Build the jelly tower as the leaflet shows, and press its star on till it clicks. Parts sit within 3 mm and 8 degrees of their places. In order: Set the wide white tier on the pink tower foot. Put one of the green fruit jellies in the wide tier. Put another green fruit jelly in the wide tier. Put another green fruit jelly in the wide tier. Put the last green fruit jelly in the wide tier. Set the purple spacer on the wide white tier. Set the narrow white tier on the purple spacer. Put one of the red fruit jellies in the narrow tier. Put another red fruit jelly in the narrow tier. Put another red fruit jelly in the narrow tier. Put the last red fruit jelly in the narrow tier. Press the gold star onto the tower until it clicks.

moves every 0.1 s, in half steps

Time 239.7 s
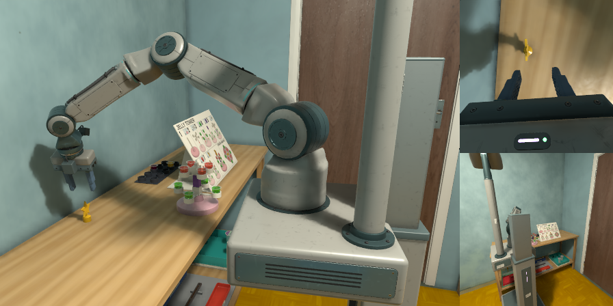C516 R389604500502595530600500495052e466506482

R461540575498514501500
R469530555498510501500
R484516530
R494504510501502502500
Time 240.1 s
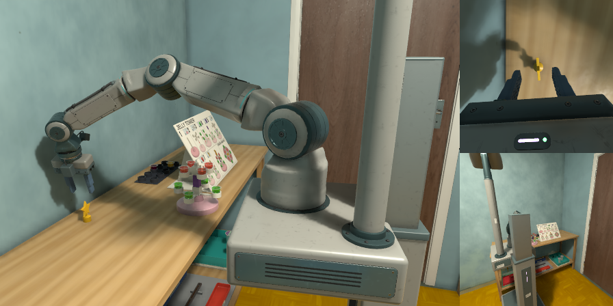C516 R384609510504596528599499488052e462519484

hold
hold
hold
R502520499500500500474
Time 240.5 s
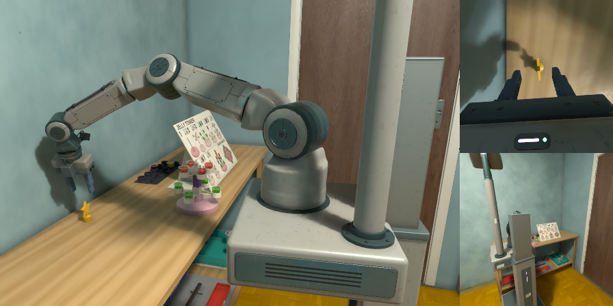C516 R384609510504596529599500488052e462519484

R504542500
R504560500500502500500
R505564502
R503558501
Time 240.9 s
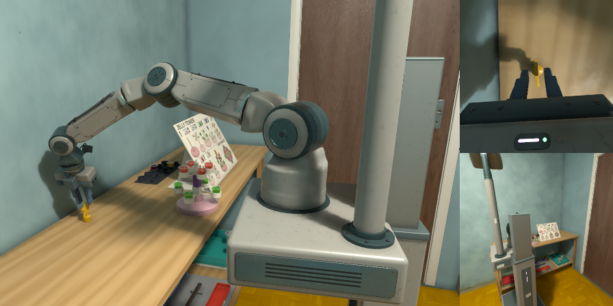C516 R385621510504596529599500487026e460524484

R502552499
R501544497
R502540499
R500524500
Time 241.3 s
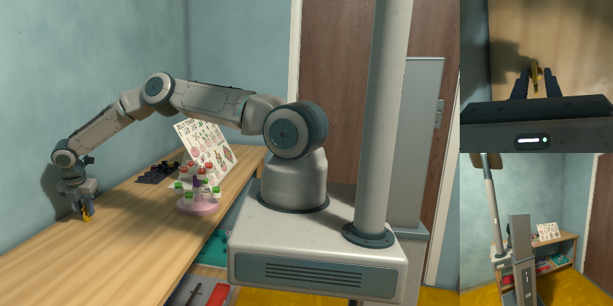C516 R385630510504596529599500487026e459530483

hold
hold
hold
R500500500500500500474
hold
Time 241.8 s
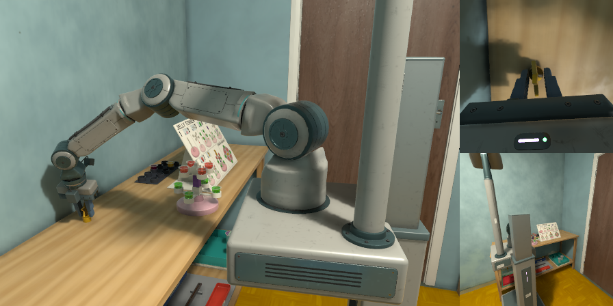C516 R385630510504596529599500487025e459531483

hold
hold
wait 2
R500478500
R501456502
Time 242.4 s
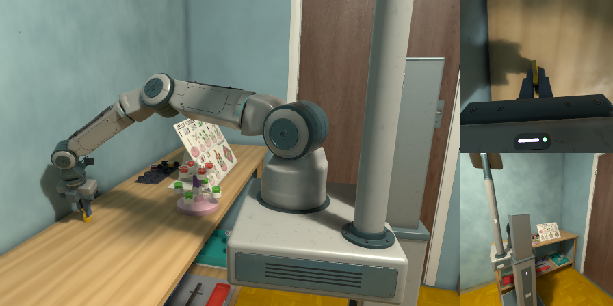C516 R385630510504596529599500487007e459531483

R501448502e512466507
R507460501500502500500e512474510
R523462507500504500500
R546456513500504500500
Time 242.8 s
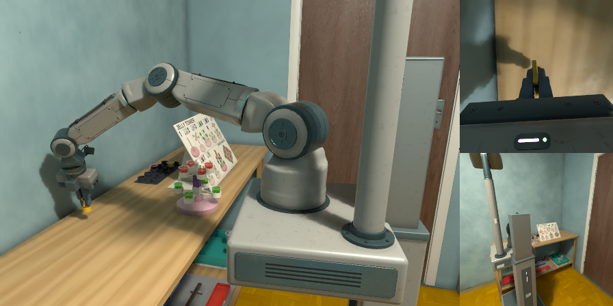C516 R386620510504596529599500486007e462523485

R573450522500504500500
R592452529499506498500
R600452532497506499500
R603452530497506499500
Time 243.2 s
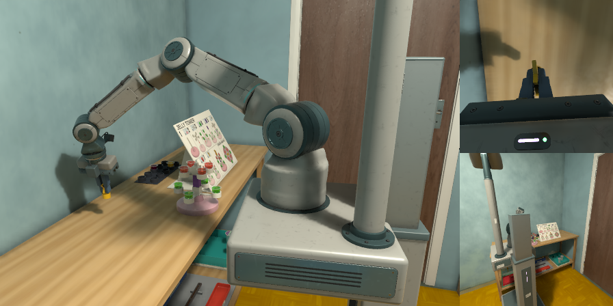C516 R403610515505596529599500483007e473506491

R603452528499506498500e578424522
R601452529499506498500e577430516
R599452530500506500500e577434512
R600452532500506500500
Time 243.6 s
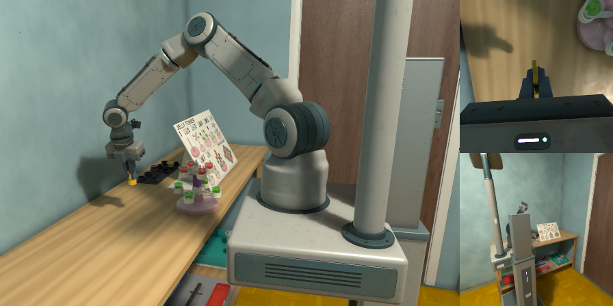C516 R424600522506596529598500479007e489491494

R601452529500506500500
R600452532499506498500
R599452530499506498500
R599452530500506500500
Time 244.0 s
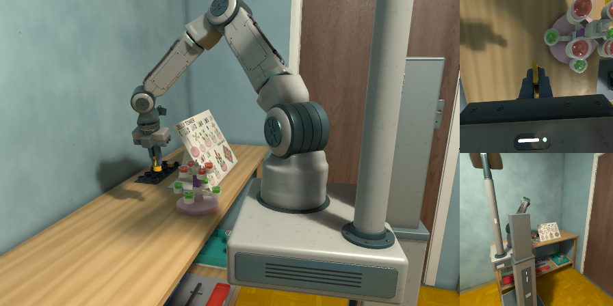C516 R444591528507596528597500475007e505478493

R599452530500506500500
R596454529500506500500
R578462524e562468481
R560472518499504498500
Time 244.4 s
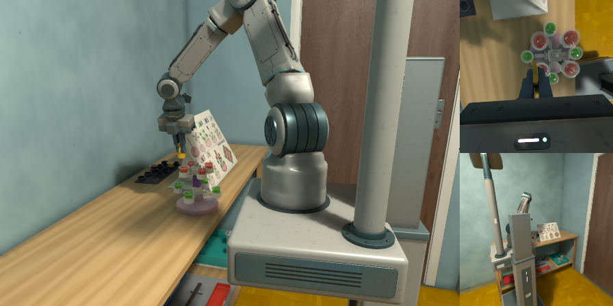C516 R461582533508596528596501472007e519469488

R531484509
R511494504
hold
hold
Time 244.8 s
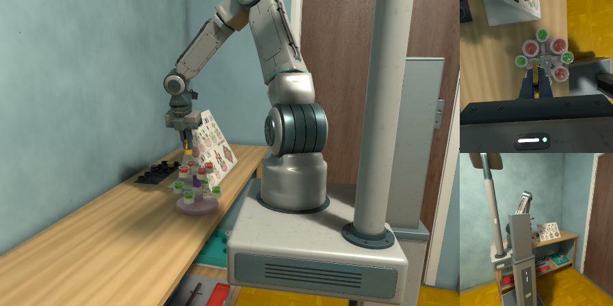C516 R467580534509596528596500471007e522468487

R519508506501500502500
R537514511
R538520510501500502500
R526522507
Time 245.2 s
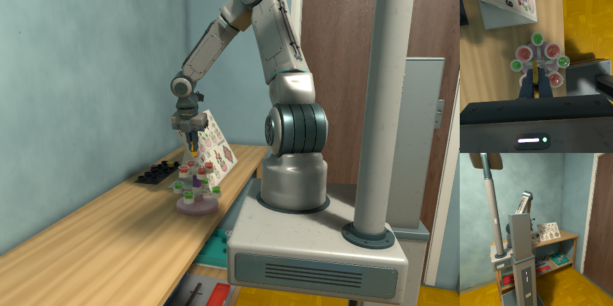C516 R473582536508596528596501471007e524467487

R510528502
R503528501
R500518500
hold
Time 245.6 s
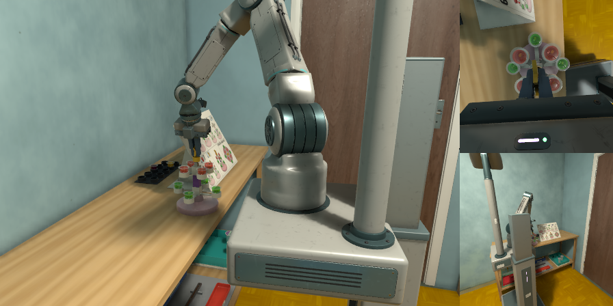C516 R474587536508596528596501471007e523469489

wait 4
R503498501
hold
hold
hold
R503504501
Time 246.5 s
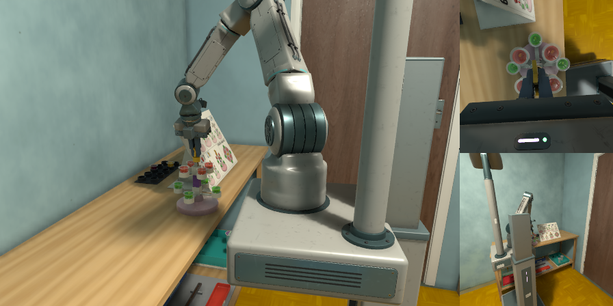C516 R474587536508596528596501471007e523469489

R503510501
R503514501
R503514501
R503512501
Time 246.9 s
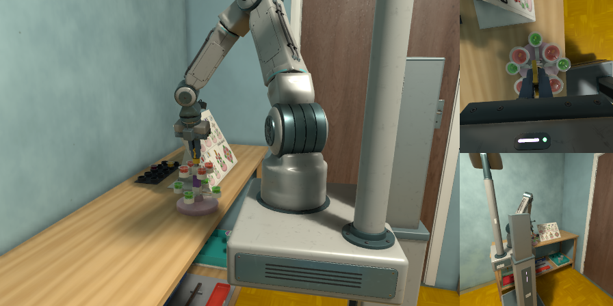C516 R474588536508595529596501471007e522470490

hold
hold
R503504501
R503498501
R503496501
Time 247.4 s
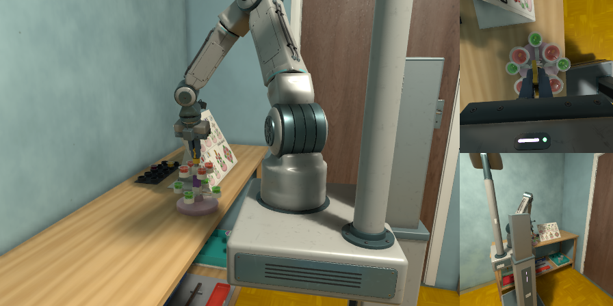C516 R474588536508596528596501471007e523470489

hold
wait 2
R500500500
hold
hold
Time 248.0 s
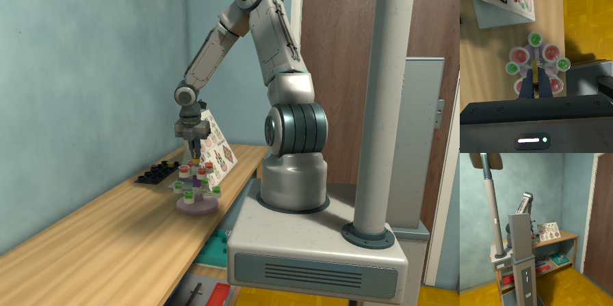C516 R474588536508596528596501471007e522470490

hold
R503498501500500500534
hold
hold
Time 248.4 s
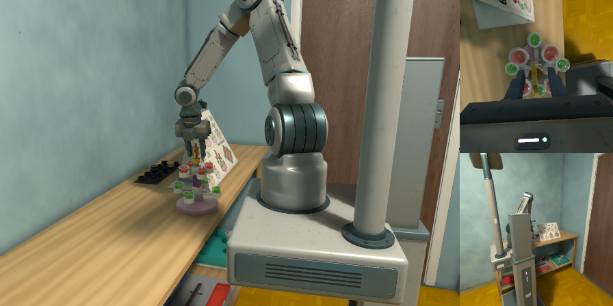C516 R474588536508596528596500471041e523470490

hold
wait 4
R497500499
hold
hold
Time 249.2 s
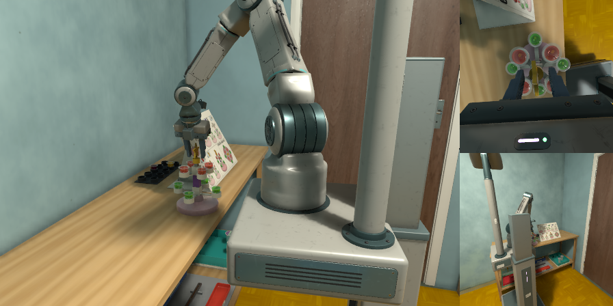C516 R474588536508596528596501471041e522470489

hold
R499476498
R500454496
R498448492
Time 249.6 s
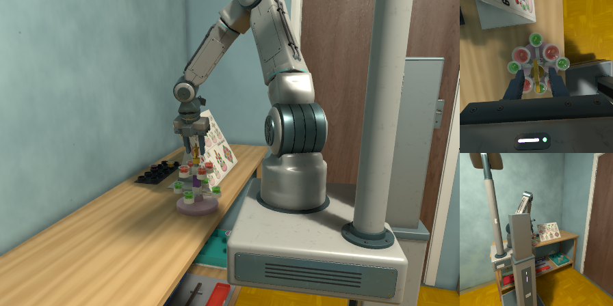C516 R473584536508596528596501471041e524467487

R499460489
R500460482
R511450472
R525434459501500502500
